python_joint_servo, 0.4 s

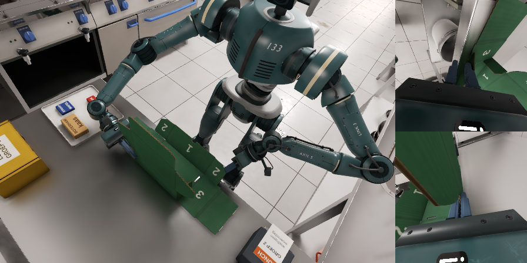R joints 57 31 -68 52 139 -70 84, 558 -107 64, -2 94 -34, 100 1 -4, 2. L joints 33 64 -71 137 20 -55 -14, 364 154 35, 55 -34 -77, 82 2 58, 18. Torso joints 461. Base. Camera 798 281 806, -51 -33 -79, -67 73 13
right.servo_j([0.988, 0.549, -1.178, 0.911, 2.426, -1.217, 1.470])
right.gripper.move(0.002)
left.servo_j([0.578, 1.123, -1.246, 2.393, 0.347, -0.958, -0.238])
left.gripper.move(0.018)
torso.move(0.461)
base.move(0.000, 0.000, 0.000)

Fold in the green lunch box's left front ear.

right.servo_j([0.986, 0.545, -1.175, 0.902, 2.430, -1.227, 1.459])
right.gripper.move(0.000)
left.servo_j([0.687, 1.046, -1.222, 2.324, 0.567, -0.968, -0.321])
left.gripper.move(0.051)
